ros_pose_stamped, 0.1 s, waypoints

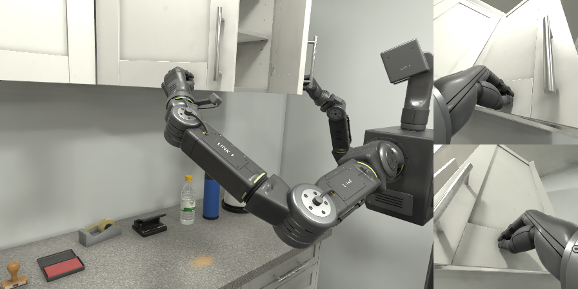R 457 16 634, 45 89 -2, 34 -16 93, 0, tips 12 34 105, 18 42 105, 3 41 105, -10 42 103, -24 44 92. L 424 521 618, 55 -83 9, -47 -40 -79, 0, tips 12 -36 104, 19 -42 106, 4 -41 105, -10 -42 102, -23 -44 92. Camera -218 990 599, 73 -65 -18, -66 -75 5
right_pose: {position: {x: 0.4572, y: 0.0164, z: 0.6342}, orientation: {x: 0.296, y: 0.649, z: 0.700, w: 0.030}}
right_gripper: {position: 0.0000}
right_thumb: {thumb_x: 0.0117, thumb_y: 0.0343, thumb_z: 0.1047}
right_index: {index_x: 0.0176, index_y: 0.0419, index_z: 0.1054}
right_middle: {middle_x: 0.0033, middle_y: 0.0411, middle_z: 0.1051}
right_ring: {ring_x: -0.0105, ring_y: 0.0417, ring_z: 0.1025}
right_little: {little_x: -0.0237, little_y: 0.0438, little_z: 0.0920}
left_pose: {position: {x: 0.4238, y: 0.5206, z: 0.6183}, orientation: {x: 0.393, y: -0.548, z: 0.738, w: 0.024}}
left_gripper: {position: 0.0000}
left_thumb: {thumb_x: 0.0122, thumb_y: -0.0355, thumb_z: 0.1037}
left_index: {index_x: 0.0188, index_y: -0.0423, index_z: 0.1056}
left_middle: {middle_x: 0.0036, middle_y: -0.0411, middle_z: 0.1048}
left_ring: {ring_x: -0.0102, ring_y: -0.0417, ring_z: 0.1024}
left_little: {little_x: -0.0235, little_y: -0.0436, little_z: 0.0921}

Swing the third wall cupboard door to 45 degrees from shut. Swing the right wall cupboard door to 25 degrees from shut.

right_pose: {position: {x: 0.4968, y: 0.0615, z: 0.6342}, orientation: {x: 0.296, y: 0.665, z: 0.683, w: 0.066}}
right_gripper: {position: 0.0006}
right_thumb: {thumb_x: 0.0126, thumb_y: 0.0378, thumb_z: 0.1037}
right_index: {index_x: 0.0171, index_y: 0.0394, index_z: 0.1042}
right_middle: {middle_x: 0.0034, middle_y: 0.0409, middle_z: 0.1053}
right_ring: {ring_x: -0.0105, ring_y: 0.0427, ring_z: 0.1025}
right_little: {little_x: -0.0235, little_y: 0.0446, little_z: 0.0920}
left_pose: {position: {x: 0.4435, y: 0.4900, z: 0.6183}, orientation: {x: 0.401, y: -0.576, z: 0.712, w: 0.026}}
left_thumb: {thumb_x: 0.0121, thumb_y: -0.0380, thumb_z: 0.1030}
left_index: {index_x: 0.0181, index_y: -0.0392, index_z: 0.1048}
left_middle: {middle_x: 0.0037, middle_y: -0.0401, middle_z: 0.1043}
left_little: {little_x: -0.0234, little_y: -0.0444, little_z: 0.0921}
